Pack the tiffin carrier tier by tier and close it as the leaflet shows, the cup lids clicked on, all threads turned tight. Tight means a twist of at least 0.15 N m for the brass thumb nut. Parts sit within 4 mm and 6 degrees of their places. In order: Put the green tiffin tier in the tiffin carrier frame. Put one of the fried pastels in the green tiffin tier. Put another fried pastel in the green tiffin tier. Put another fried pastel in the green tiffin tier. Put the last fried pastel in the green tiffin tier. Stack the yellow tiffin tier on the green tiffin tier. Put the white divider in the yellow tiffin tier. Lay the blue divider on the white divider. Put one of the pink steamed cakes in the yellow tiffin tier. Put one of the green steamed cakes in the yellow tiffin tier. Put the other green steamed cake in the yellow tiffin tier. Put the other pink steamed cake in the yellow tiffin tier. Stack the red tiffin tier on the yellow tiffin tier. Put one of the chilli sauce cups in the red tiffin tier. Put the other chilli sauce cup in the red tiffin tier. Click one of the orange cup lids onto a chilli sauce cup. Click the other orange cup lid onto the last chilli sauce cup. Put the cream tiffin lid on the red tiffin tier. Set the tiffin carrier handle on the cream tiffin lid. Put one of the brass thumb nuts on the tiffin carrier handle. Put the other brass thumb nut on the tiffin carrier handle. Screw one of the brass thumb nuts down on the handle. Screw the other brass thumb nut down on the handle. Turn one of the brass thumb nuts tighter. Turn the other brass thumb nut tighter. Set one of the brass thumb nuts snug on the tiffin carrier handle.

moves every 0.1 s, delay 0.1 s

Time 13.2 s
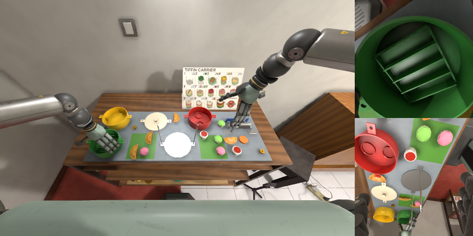C552 R558606344463593497525507404126t500425645i523574647m500574647r477574647e625524282 L394660329505600498418506556126t500590635i523418642m500415639r477418642e362550273 E500552

L501487499
L504476499
L508466498
L517455499
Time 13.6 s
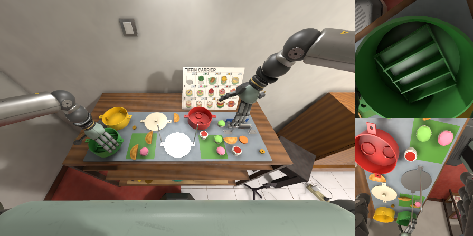C552 R559606344463593497525507404126t500425645i523574647m500574647r477574647e625524282 L395655329506600497418506556126t500590635i523417641m500415639r477418642e362548272 E500552

L524450499m500513506
L528447500e507478508
L530445501e510470511
L529445500e513464511
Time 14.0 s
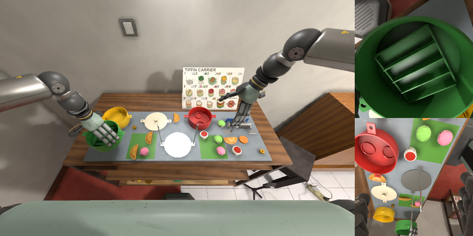C552 R559605344463593497525507404126t500425645i523574647m500574647r477574647e625524282 L404634329506600498418506556126t500590635i523417641m500415639r477418642e362541272 E500552

L529445500e516458510
L529447499e519457509
L532448499e522456508
L539453499e527458511
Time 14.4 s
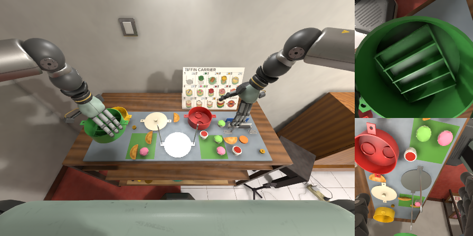C552 R558605344463593497525507404126t500425645i523574647m500574647r477574647e625524282 L416610329505600498418506556126t500590635i523417641m500415639r477418642e368524274 E500552

L545461500t500479510e532461514
L552473500e534469519
L558483500e536479525
L560493500e538487529
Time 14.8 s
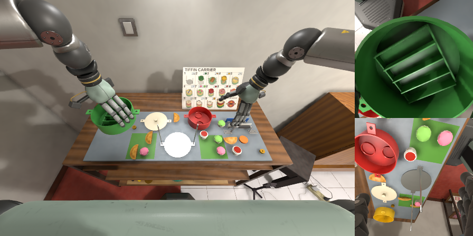C552 R558605344463593497525507404126t500425645i523574647m500574647r477574647e625524282 L436594330505600497418506556126t500590635i523418641m500415639r477418642e380508280 E500552

L561498500e541490530
L561499499
L561499499
L559499499500501500500
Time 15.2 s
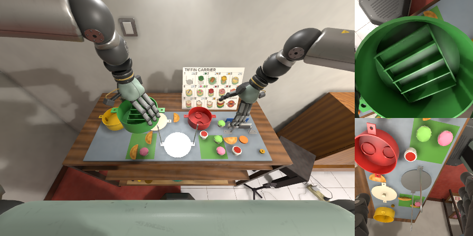C552 R558605344463593497525507404126t500425645i523574647m500574647r477574647e625524282 L462592330505600497418506556126t500590635i523418641m500415639r477418642e397502292 E500552

L560499500m500514506e552496521
L560500500e553498518
L556505499e550503516
L538522499
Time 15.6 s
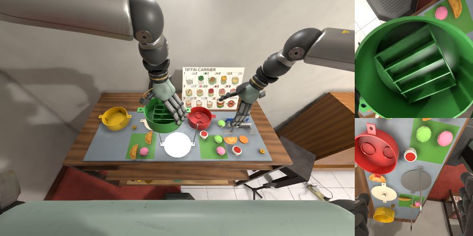C552 R558605343463593497525507404126t500425645i523574647m500574647r477574647e625524282 L488592330504600496418505557126t500590635i523418641m500415639r477418642e419501301 E500552

L517539499
L503543499e506530519
L498538499
L498527499
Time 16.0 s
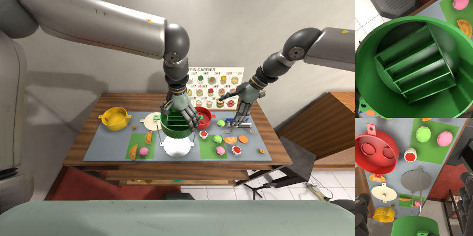C552 R558605344463593497525507404126t500425645i523574647m500574647r477574647e624524282 L499606330504600496418505557126t500590635i523418641m500415639r477418642e429509309 E500552

L499516498
L499507498
Lt500480510m500515507r500513505
hold
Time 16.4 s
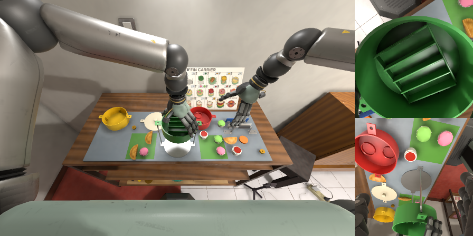C552 R558605343463593497525507404126t500425645i523574647m500574647r477574647e625524282 L500615330505600496418506557126t500590635i523418641m500415639r477418642e430515312 E500552

hold
hold
hold
hold
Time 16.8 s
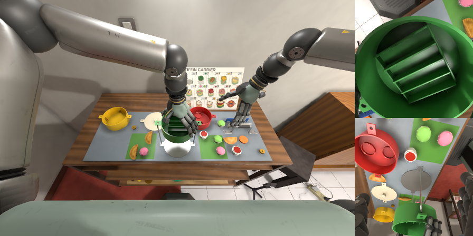C552 R558605343463593497525507404126t500425645i523574647m500574647r477574647e625524282 L500615330505600497418506557126t500591634i523418642m500415640r477418642e429515312 E500552

L498499498
hold
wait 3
L498500499
L498502499
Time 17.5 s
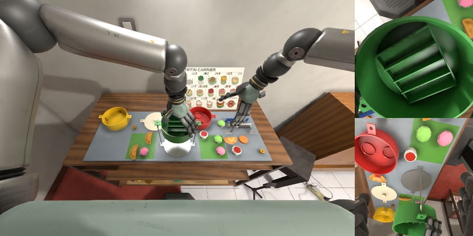C552 R558605343463593497525507404126t500425645i523574647m500574647r477574647e625524282 L499615330505600497418506557126t500591634i523418642m500415640r477419642e429515312 E500552

L497503499
L498503498
L498502498
L499501499
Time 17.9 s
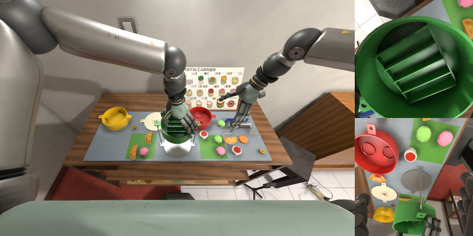C552 R558605343463593497525507404126t500425645i523574647m500574647r477574647e625524282 L499617330505600497418506557126t500591634i523418642m500415640r477419642e429516312 E500552

L499501499
L499503499
L499504499
L499504499
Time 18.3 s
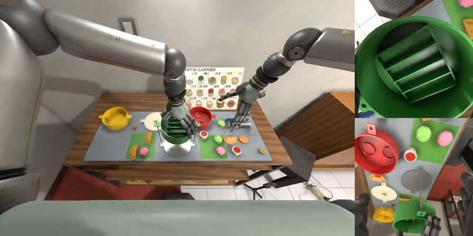C552 R558605343463593497525507404126t500425645i523574647m500574647r477574647e624524282 L499618330505600497418506557126t500591634i523418642m500415640r477419642e429517313 E500552

L499504498
L499503498
hold
L498500499
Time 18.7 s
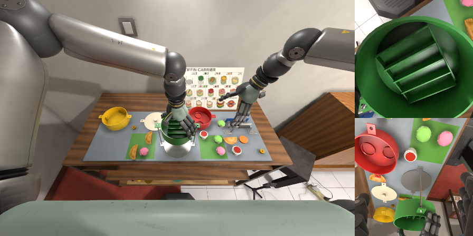C552 R558605343463593497525507404126t500425645i523574647m500574647r477574647e625524282 L499620330505600497418506557126t500591634i523418642m500415640r477419642e429518313 E500552

hold
L499499499
L499499499
L499504499t500480510i500513505m500516507r500511505
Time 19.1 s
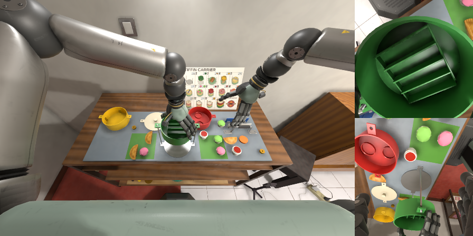C552 R558605343463593497525507404126t500425645i523574647m500574647r477574647e625524282 L499620330505600497418506557126t500591634i523418642m500415640r477419642e429518313 E500552

L499511498
L499521498
L499529499e506517507
L499532499e507519507
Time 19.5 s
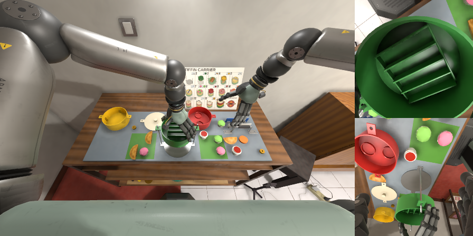C552 R558605344463593497525507404126t500425645i523574647m500574647r477574647e625524282 L499627330505600496418506557126t500591634i523418642m500416640r477418642e430522315 E500552

L499532499e506521507
L499533498e506521506
L499532499
L498532499500499500500
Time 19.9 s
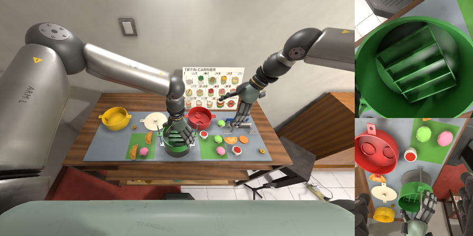C552 R558605343463593497525507404126t500425645i523574647m500574647r477574647e624524282 L499642330504600496418506557126t500591634i523418642m500416640r477418642e433530318 E500552

L499531499
L499525499
L499518498
L498511499
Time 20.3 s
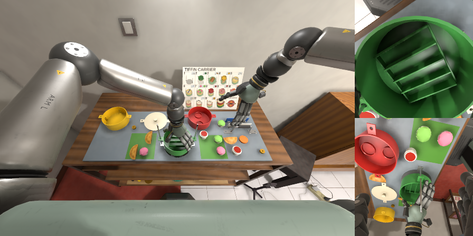C552 R558605343463593497525507404126t500425645i523574647m500574647r477574647e624524282 L499654330505600496418506556126t500591634i523418642m500416640r477418642e435539319 E500552

L498508499
L499504499
hold
hold
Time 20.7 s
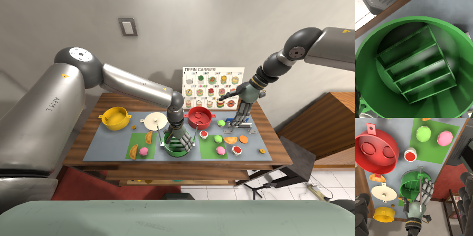C552 R558605343463593497525507404126t500425645i523574647m500574647r477574647e625524282 L499657330505600496418506556126t500591634i523418642m500416640r477418642e435542320 E500552

L499499499
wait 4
L499499499500500500500
hold
hold
Lt500486508i500508504m500512505r500508503
Lt500496502i500502501m500503501r500502501
Lt500501500i500499500m500499500r500499500
Lt500501500m500499500r500499500
Lt500500499i500500499m500499499r500500499
Lt500500499i500500499r500500499
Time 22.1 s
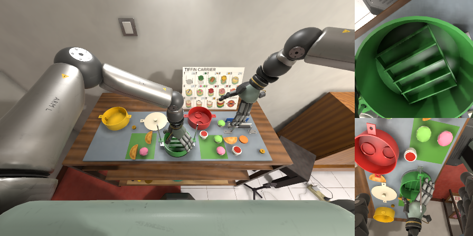C552 R558605343463593497525507404126t500425645i523574647m500574647r477574647e624524282 L498657330505600496418506556126t500593632i523416641m500413639r477417641e435542320 E500552

Lt500502497i500497497m500497497r500497497
Lt500508494i500489493m500490494r500490493
Lt500509493i500487492m500490494r500487492
Lt500506495
Lt500502498
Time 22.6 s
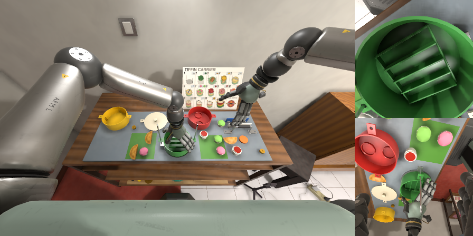C552 R558605343463593497525507404126t500425645i523574647m500574647r477574647e624524282 L499657330505600496418506556126t500600627i523406634m500405633r477406634e435542320 E500552

Lt500499501
L499499499
L499496499t500498502
L499491499t500498502
L499486499
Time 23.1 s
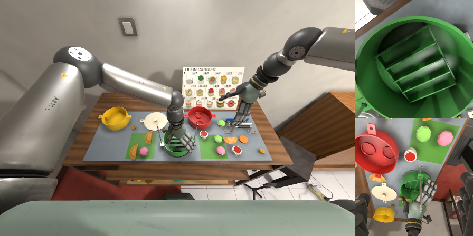C552 R558605343463593497525507404126t500425645i523574647m500574647r477574647e624524282 L499656330505600496418506556126t500600627i523403632m500403632r477403632e435542320 E500552

L499483499
L499484499
L499488499
L499493499
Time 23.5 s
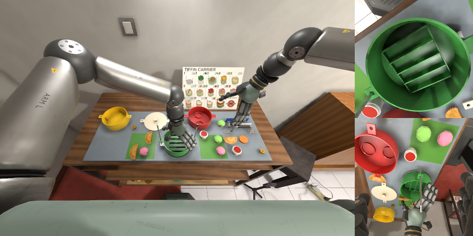C552 R558605343463593497525507404126t500425645i523574647m500574647r477574647e624524282 L499650330505600496418506556126t500599628i523403632m500403632r477403632e434538319 E500552

hold
hold
hold
L499497498
L499495498
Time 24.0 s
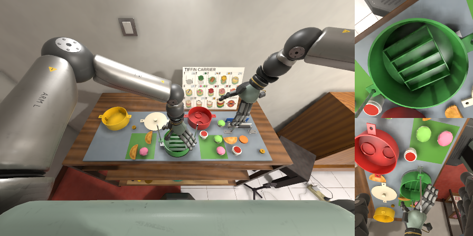C552 R558605343463593497525507404126t500425645i523574647m500574647r477574647e624524282 L498649330505600496418506556126t500599629i523403632m500403632r477403632e433537319 E500552

L499494499
L499494499
L499496499
hold
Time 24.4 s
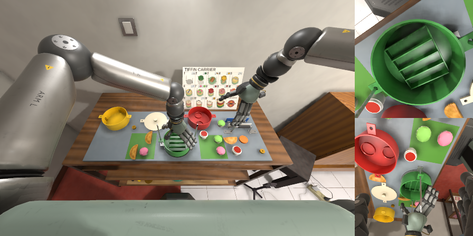C552 R558605343463593497525507404126t500425645i523574647m500574647r477574647e624524282 L498647330505600496418506556126t500599629i523403632m500403632r477403632e433535319 E500552

hold
Lt500499501m500500501
L499499499t500493506i500498499m500506505r500498499
Lt500486512i500499500m500515510r500496498
Lt500480514i500498500m500520512r500498500
Lt500482512m500518510r500497498
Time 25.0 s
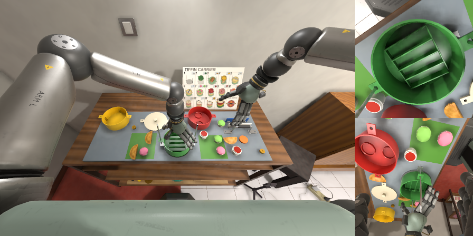C552 R558605343463593497525507404126t500425645i523574647m500574647r477574647e624524282 L498646330505600496418506556126t500594633i523402631m500408637r477401631e433535319 E500552

Li500498499m500511506
Lt500493504i500497498r500498498
hold
hold
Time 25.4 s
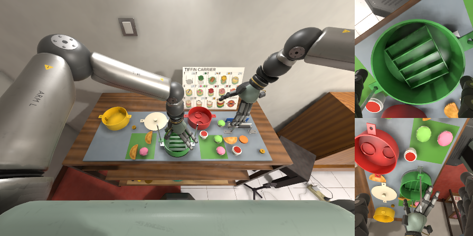C552 R558605343463593497525507404126t500425645i523574647m500574647r477574647e624524282 L498646330505600496418506556126t500578644i523399630m500425646r477398630e433535319 E500552

L499493499t500495500m500504500
L499484499t500493500m500507500
L499471499t500490500m500510500e497479495
L499459499t500490500m500510500
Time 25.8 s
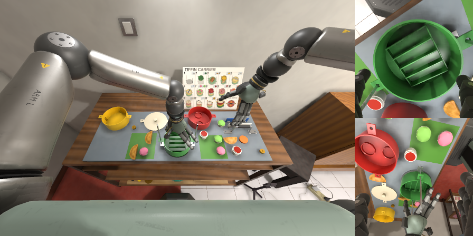C552 R558605343463593497525507404126t500425645i523574647m500574647r477574647e624524282 L499643330505600496418506556124t500572645i523397629m500430647r477398629e432533318 E500552

L499447499t500490500m500510500
L496441498500502500500t500492500m500504500
L481447496501508500500m500504500
L465459492501515501500t500501501m500507501r500501501
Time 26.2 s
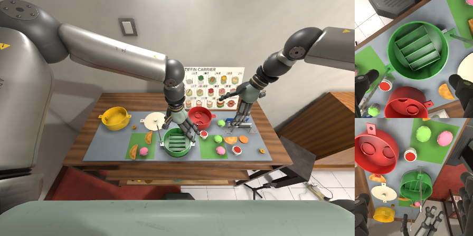C552 R558605343463593497525507404126t500425645i523574647m500574647r477574647e624524282 L498622330505600497418506557102t500561646i523397629m500441647r477398629e428520314 E500552

L450477489501521501500t500488502i500503502m500529500r500503503e460479480
L441492488501524501500t500502499i500501500m500501500r500499500e455487479
L438500487501526501500t500499498i500499499m500494499e451493477
L439504487502526501500t500499498m500489499e453499476
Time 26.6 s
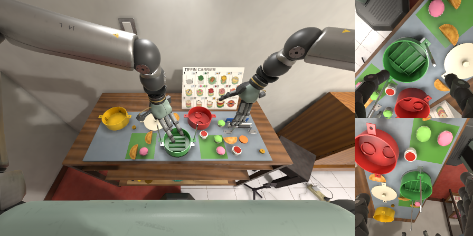C552 R558605344462593497525507404126t500425645i523574647m500574647r477574647e624524282 L478611326503600498438504578080t500555647i523400631m500458648r477399630e410510305 E500552

L444515488502524501500t500500499m500494499e458507480
L451529488501521501500e466516487
L462543491501517501500e476529498
L472552494501512501500e481541506
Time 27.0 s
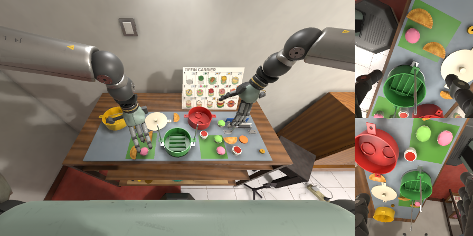C552 R558605344463593497525507404126t500425645i523574647m500574647r477574647e625524282 L455618322502600499470501595093t500557645i523397629m500446647r477397629e392513296 E500552

L475557494501510501500m500499500e482552507
L477556494501510501500e480558503
L479550494501509501500e483550499
L481542495501508501500e485541495
